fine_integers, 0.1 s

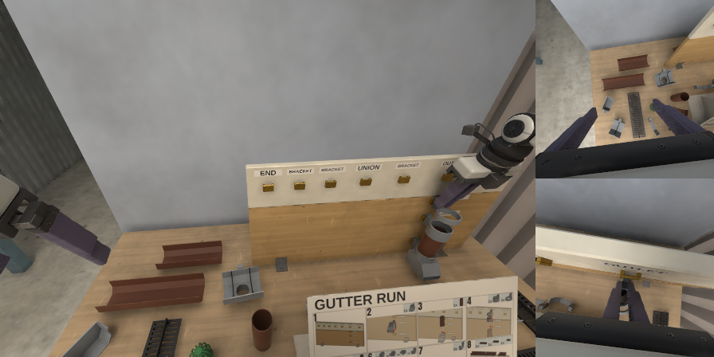R 586 -565 260, 30 0 -95, 1 -100 0, 14. L 388 280 392, 34 0 -94, 0 -100 0, 128. Base. Camera 158 -9 656, 83 -9 -54, -11 -99 0
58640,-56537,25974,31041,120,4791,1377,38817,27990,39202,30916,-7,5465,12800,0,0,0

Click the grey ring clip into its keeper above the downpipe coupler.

58730,-56545,25790,31037,131,4793,4276,38857,27997,39207,30919,-8,5461,12800,5,-1,1
